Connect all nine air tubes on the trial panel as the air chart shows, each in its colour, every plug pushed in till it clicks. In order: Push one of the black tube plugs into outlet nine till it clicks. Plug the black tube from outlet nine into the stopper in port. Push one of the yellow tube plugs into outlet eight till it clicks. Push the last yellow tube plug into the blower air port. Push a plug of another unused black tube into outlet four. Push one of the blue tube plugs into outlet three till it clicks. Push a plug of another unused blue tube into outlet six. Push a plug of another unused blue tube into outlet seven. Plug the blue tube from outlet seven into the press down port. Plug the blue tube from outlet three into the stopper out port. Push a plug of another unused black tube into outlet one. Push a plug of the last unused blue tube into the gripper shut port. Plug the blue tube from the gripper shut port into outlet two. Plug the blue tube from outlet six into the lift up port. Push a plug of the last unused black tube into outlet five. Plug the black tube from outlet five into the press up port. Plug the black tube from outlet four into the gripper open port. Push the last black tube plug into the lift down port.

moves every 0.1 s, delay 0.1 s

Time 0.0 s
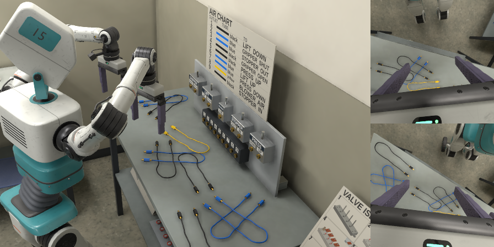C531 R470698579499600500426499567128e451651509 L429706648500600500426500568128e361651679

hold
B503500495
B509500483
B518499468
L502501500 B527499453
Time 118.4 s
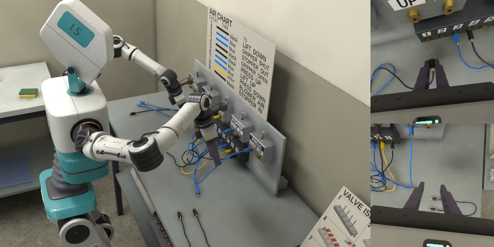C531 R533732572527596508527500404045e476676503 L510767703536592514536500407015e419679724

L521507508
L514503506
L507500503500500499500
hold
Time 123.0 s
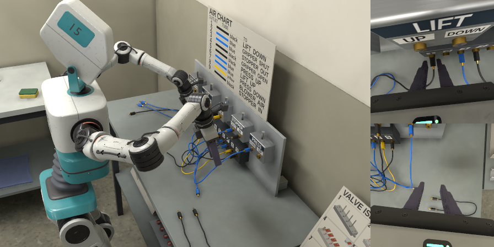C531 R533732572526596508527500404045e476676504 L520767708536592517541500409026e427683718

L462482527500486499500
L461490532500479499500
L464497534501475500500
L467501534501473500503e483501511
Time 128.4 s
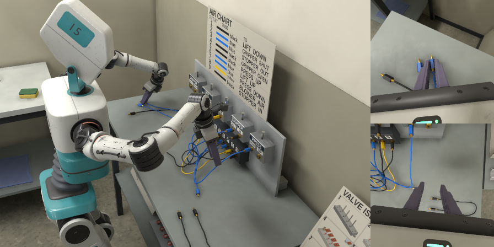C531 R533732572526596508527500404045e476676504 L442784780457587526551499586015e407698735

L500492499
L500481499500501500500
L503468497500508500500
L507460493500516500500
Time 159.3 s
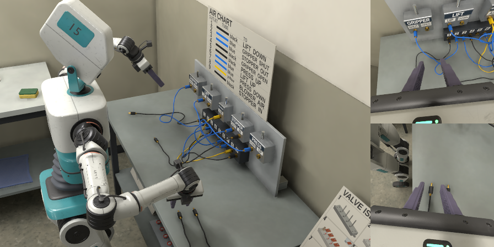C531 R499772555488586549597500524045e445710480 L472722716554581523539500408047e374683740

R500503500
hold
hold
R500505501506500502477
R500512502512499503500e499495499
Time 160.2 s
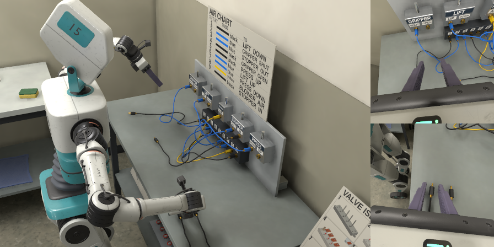C531 R499780555482572567597501525023e447707480 L470722716553582523540500408047e373684740

R500506501
hold
hold
hold
hold
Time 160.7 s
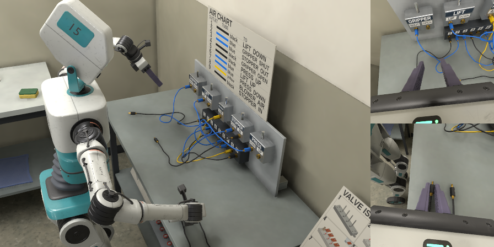C531 R499783555482568571597500525014e448706480 L470722716553582523540500408047e373684740

R499496500
R500486503e496497498
R504472515497504500500
R506464527495508500500
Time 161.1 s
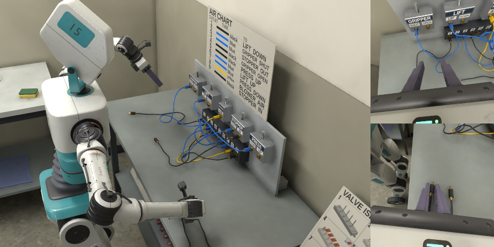C531 R500778556483569570597500524014e447706480 L470722716553582523540500408047e373684740

R510465537493512499500
R512472543492516499500
R512477546491519500500
R511480547490521500500
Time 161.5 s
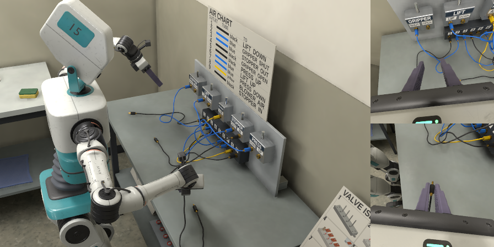C531 R503765573497578563600501503014e448705480 L470722716553582523540501408047e373684740

R509483547491522501500
R507485547493522502500
R505487547496523502500
R502490546498524501500e546479537
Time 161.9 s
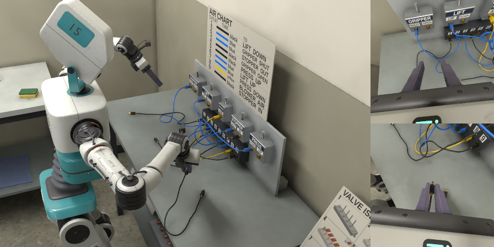C531 R506758594514585550596500472014e466700489 L470722716553582523540501408047e373683740

R499492547500524500500e545478543
R496493547501523500500e543480550
R493496548501523500500
R491498548501523500500
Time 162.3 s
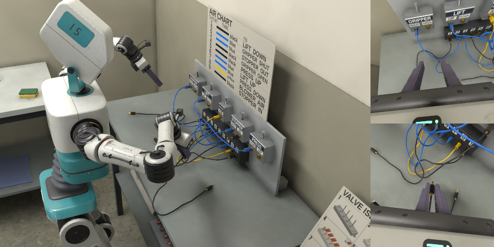C531 R505754615530586541581500441014e485691509 L470722716553582523540501408047e373684740

R489499549501522500500
R487501549501521500500e521487582
R487502550501520500500e511490584
R489504552501517500500e502497581
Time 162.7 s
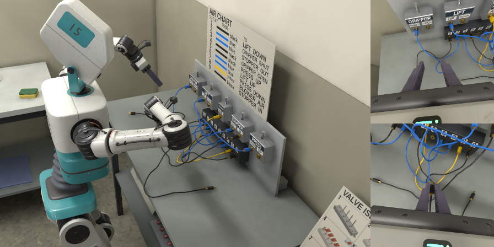C531 R500754636542586529557500418014e498684543 L470722716553582523540501408047e373684740

R493508554502513498500e496504572
R500512553503509496500e492509561
R516517542505505491500e493513541
R532520529506501487500e497516521
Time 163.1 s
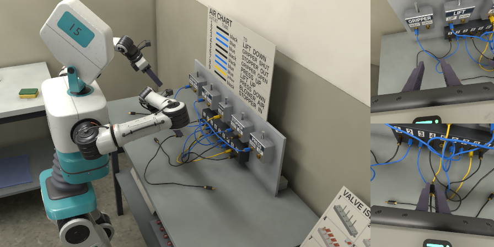C531 R498758659551583523541500409014e496685575 L470722716553582523540501408047e373684740

R539518520506499486500e500516509
R540514515506499488500e500514506
R539509511504499492500
R537505507502499496500 L500500500
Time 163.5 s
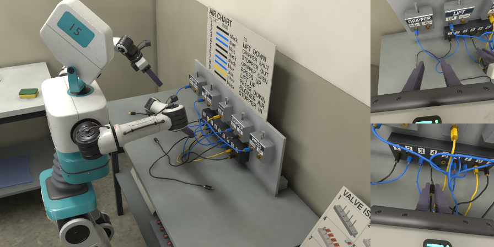C531 R514766668565570529540501408014e495692582 L470722716553582523540500408047e373684740

R534504501
R530504497
R526503496
R522503497
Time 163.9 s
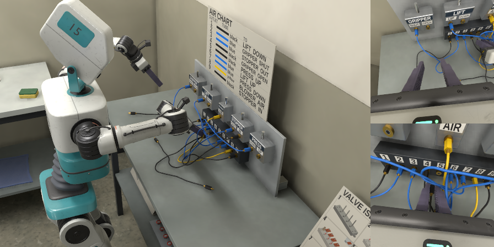C531 R528767669566569530541501409014e496695580 L470722716553582523540500408047e373684740

R518502498
R514501498
R509501499
R506501500
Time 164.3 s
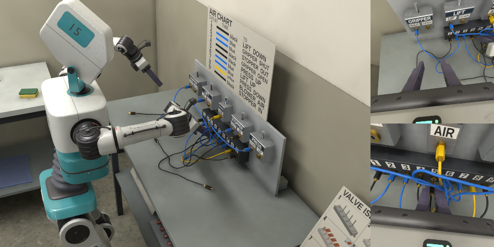C531 R535768669566569530541501409014e497696578 L470722716553582523540500408047e373684740

hold
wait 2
R501501500
R502501500500501501500
R502501500
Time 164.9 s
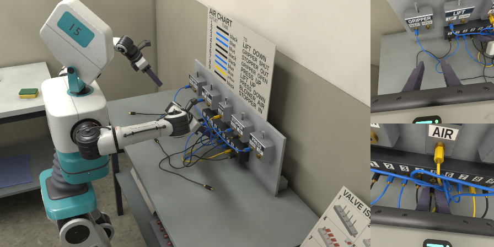C531 R536768669566568530541501409014e497696578 L470722716553582523540500408047e373684740

hold
R503501501
R506501502e499498503
R508500503
